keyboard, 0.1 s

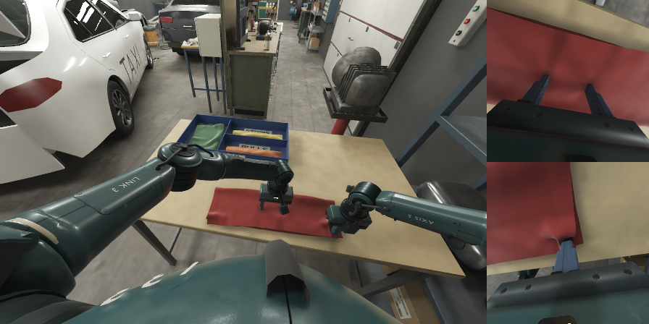R 320 598 262, 0 100 0, 99 0 -12, 0. L 113 609 357, -1 100 0, -99 -1 12, 70. Base. Head 10 45. Camera 629, 0 71 71, 100 0 0

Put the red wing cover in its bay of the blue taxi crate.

R> f2
